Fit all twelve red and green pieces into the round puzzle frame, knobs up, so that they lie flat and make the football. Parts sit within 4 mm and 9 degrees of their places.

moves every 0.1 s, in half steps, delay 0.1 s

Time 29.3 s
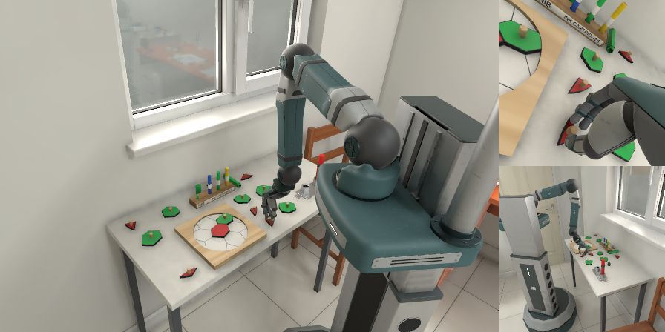C532 R529708496509598481460521589016t515531624i524561626m506562625e536563488

Rt500504500i500493499m500495500
Rt500504500i500494500m500495500
Rt499500500m500495500
Rt500503499i499500499m500499499
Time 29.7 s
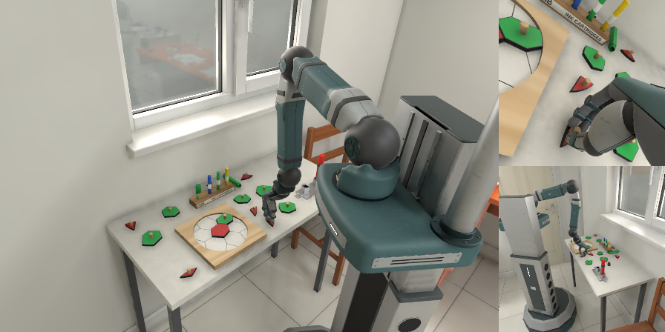C532 R529709497509598481460521589006t515534625i524554626m506557626e536564489

Rt500505499
R500500500499498499500t501508498i499499499m500498499
R497492500499490496500
R497484500499480490500t500505499m500496499
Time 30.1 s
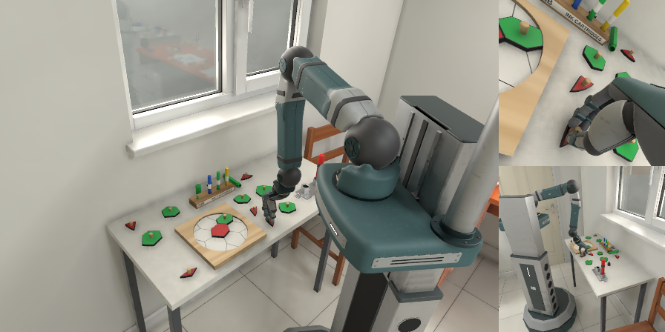C532 R529709496509598481459521589005t515535624i524554625m506557625e536564489

R493482499494456480500
R490484499492432469500
R489488497487414465500
R492494494486402463500
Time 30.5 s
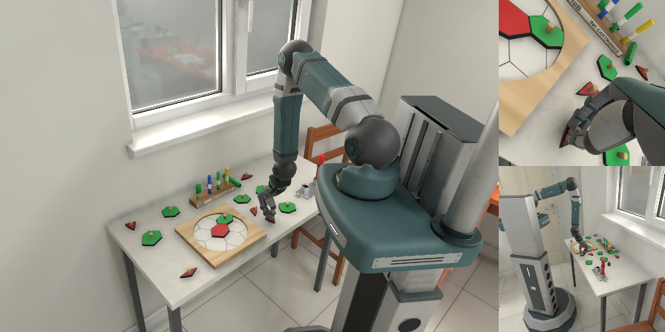C532 R528706496528595484438531572004t515535625i524553626m507556626e535559486

R492498491485396467500
R494500491482396470500
R497500492480396474500
R497502492477396480500
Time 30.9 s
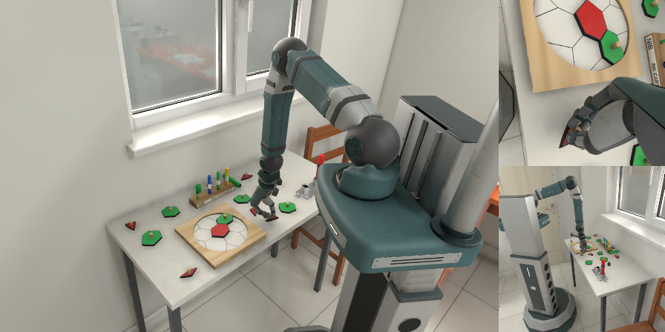C532 R528705496555583505417554511004t515535625i524553626m507556626e530558483

R500502492475398483500
R503502494470398487500
R504504496469402491500
R506504497466404497500
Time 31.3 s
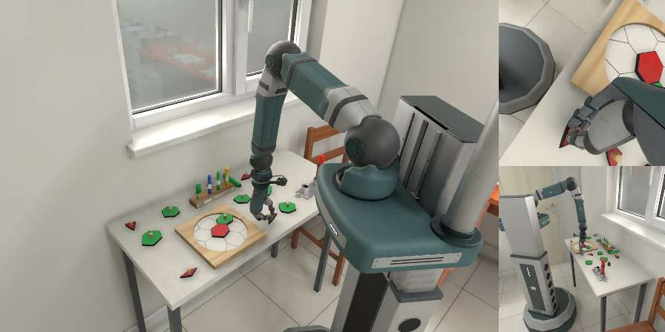C532 R528705495551580532442559444004t515536625i524553626m507556626e526560482

R507504499465406501500
R506504500460410506500
R506506503459416510500
R504506504462426513500
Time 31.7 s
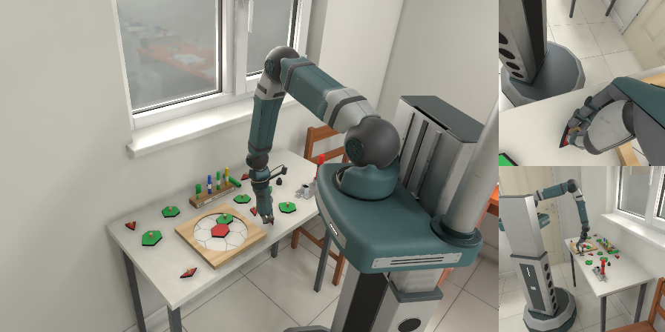C532 R528706495525590536495539408004t515536625i524553626m507556626e526564483

R503508503469444511500
R499508501476462510500
R499510501487480504500
R499508501
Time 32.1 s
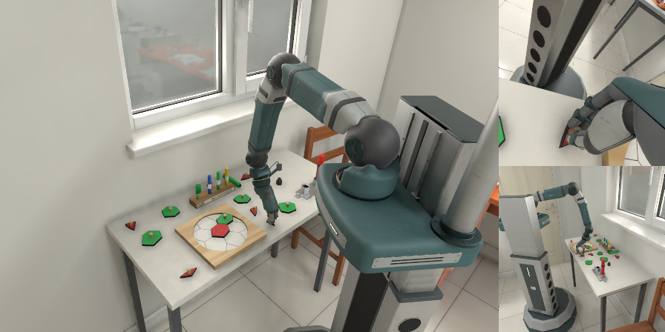C532 R528708495505598520533517407004t515536625i524553626m507556626e528569485

hold
R500502500
hold
hold
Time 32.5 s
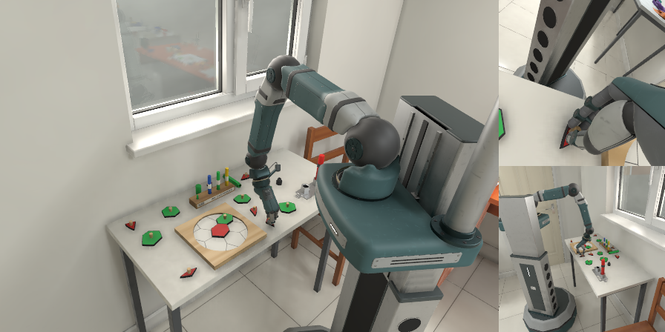C532 R528709495504598519535516408004t515535625i524553626m506556626e528570486

Rt500504499
R500500500t500501500i500499500m500499500
Rt500499500i500501500m500501500
Rt500497500i500504500m500503500
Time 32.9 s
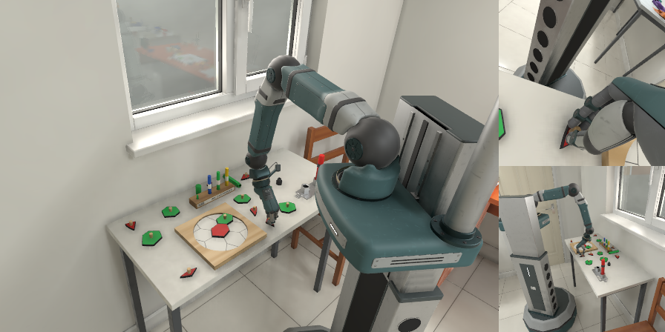C532 R528709495504598519535516408005t515535625i524553626m507556626e528570486

R500496500t500495500i500506500m500506500
R500492500t500489499i501514500m500513499
R500484497508512497500t500493500i500512500m500510500
R499480496518528493500i500508500m500506500
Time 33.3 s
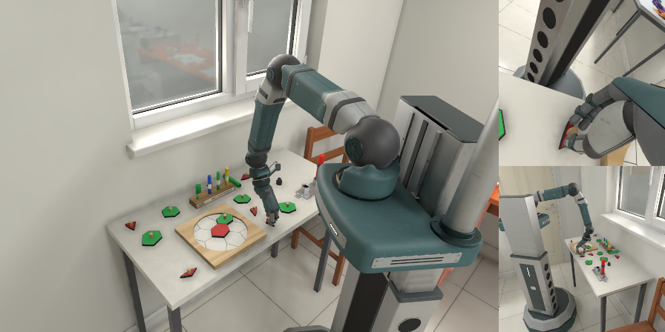C532 R528708495504598519534517408021t515528625i524562626m507565625e528569486

R496482496531550489500m500501500
R494488497540570489500t500501500m500499500
R493492499544584490500
R494494500544592496500
